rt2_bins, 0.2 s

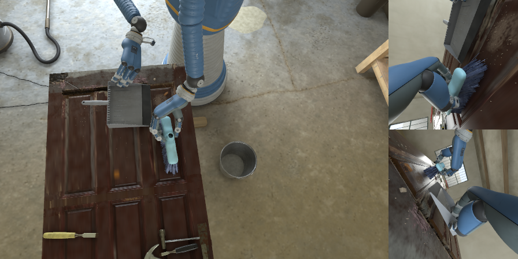R 703 -14 893, 74 -11 -67, 52 72 46, 0, tips 26 61 196, 36 84 198, 7 88 200, -22 81 193. L 779 366 910, 49 49 -72, -70 71 0, 41, tips 27 -42 198, 37 -108 200, 7 -109 199, -22 -104 194. Camera 1079 650 2160, -30 -15 -94, -60 80 6

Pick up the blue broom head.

0 128 128 128 128 128 128 255 128 128 128 128 128 128 128 128 128 128 128 128 125 127 140 128 128 128 213 128 128 128 128 128 128 128 128 128 128 128 128
